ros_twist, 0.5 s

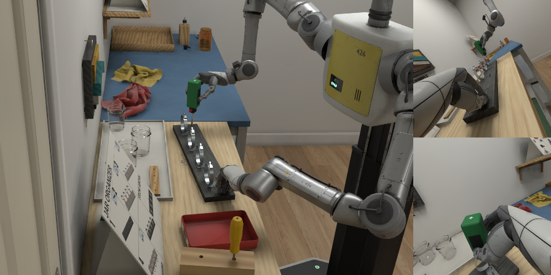R 396 -527 179, 76 28 -59, 44 -89 13, 38, tips 14 23 133, 25 76 136, 6 78 137, -11 74 131. L 471 -83 32, 3 -47 -88, -5 88 -47, 0, tips 19 -55 132, 24 -62 136, 6 -50 132, -11 -55 131. Camera 1207 1177 968, -41 -79 -46, -90 43 6

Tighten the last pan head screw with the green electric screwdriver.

right_twist: {linear: {x: 0.001, y: -0.001, z: 0.005}, angular: {x: 0.00, y: 0.00, z: 0.19}}
right_gripper: {position: 0.023}
right_thumb: {thumb_x: 0.000, thumb_y: 0.000, thumb_z: 0.000}
right_index: {index_x: 0.000, index_y: 0.000, index_z: 0.000}
right_middle: {middle_x: 0.000, middle_y: 0.000, middle_z: 0.000}
right_ring: {ring_x: 0.000, ring_y: 0.000, ring_z: 0.000}
left_twist: {linear: {x: 0.000, y: 0.000, z: 0.000}, angular: {x: 0.00, y: 0.00, z: 0.00}}
left_gripper: {position: 0.000}
left_thumb: {thumb_x: 0.000, thumb_y: 0.000, thumb_z: 0.000}
left_index: {index_x: 0.000, index_y: 0.000, index_z: 0.000}
left_middle: {middle_x: 0.000, middle_y: 0.000, middle_z: 0.000}
left_ring: {ring_x: 0.000, ring_y: 0.000, ring_z: 0.000}
